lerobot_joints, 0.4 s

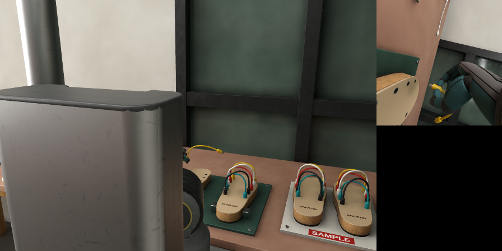R joints -111 60 -83 127 -21 0 28, 482 157 83, 52 -63 -57, 81 57 11, 1, tips 14 29 91, 16 46 92, 5 38 52. Torso joints 429. Base. Camera -408 -228 454, 89 39 -26, 40 -92 -1
{"j1.pos": -111.2, "j2.pos": 59.9, "j3.pos": -82.8, "j4.pos": 127.1, "j5.pos": -21.1, "j6.pos": 0.3, "j7.pos": 28.2, "grip.pos": 1, "thumb_x.pos": 14.3, "thumb_y.pos": 29.0, "thumb_z.pos": 90.5, "index_x.pos": 15.5, "index_y.pos": 46.2, "index_z.pos": 91.8, "middle_x.pos": 5.2, "middle_y.pos": 38.0, "middle_z.pos": 52.0, "t1.pos": 429.0, "forward.pos": 0.0, "left.pos": 0.0, "turn_left.pos": 0.0}

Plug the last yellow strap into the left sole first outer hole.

{"j1.pos": -111.0, "j2.pos": 63.0, "j3.pos": -81.7, "j4.pos": 127.4, "j5.pos": -20.0, "j6.pos": -0.4, "j7.pos": 29.3, "grip.pos": 0, "thumb_x.pos": 16.4, "thumb_y.pos": 42.4, "thumb_z.pos": 83.3, "index_x.pos": 18.6, "index_y.pos": 33.4, "index_z.pos": 83.8, "middle_x.pos": 5.2, "middle_y.pos": 37.8, "middle_z.pos": 51.5, "t1.pos": 429.1, "forward.pos": 0.0, "left.pos": -0.1, "turn_left.pos": 0.0}
